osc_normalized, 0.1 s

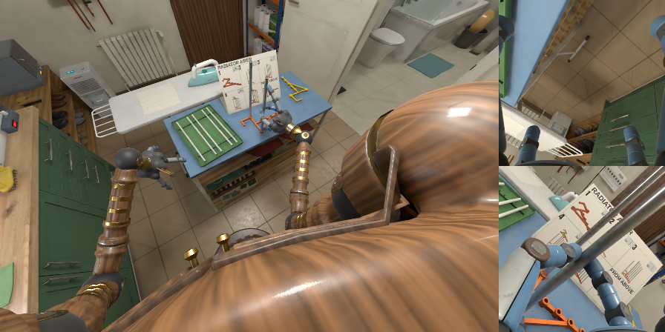R 711 -397 194, 95 32 0, 32 -95 0, 7, tips 0 -14 177, 146 0 157, 3 13 177, -144 0 158. L 639 211 100, 38 -7 -92, -92 2 -38, 195, tips 0 110 179, 110 0 179, 0 -110 179, -110 0 179. Base. Camera 91 -25 854, 43 -20 -88, -42 -91 0

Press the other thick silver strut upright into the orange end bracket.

[-0.001, -0.007, 0.075, 0.000, 0.000, 0.000, 1.00, 0.000, 0.000, 0.000, 0.000, 0.000, 0.000, 0.000, 0.000, 0.000, 0.000, 0.000, 0.000, 0.000, 0.000, 0.000, 0.000, 0.000, 0.000, -1.00, 0.000, 0.000, 0.000, 0.000, 0.000, 0.000, 0.000, 0.000, 0.000, 0.000, 0.000, 0.000, 0.000, 0.000, 0.000]
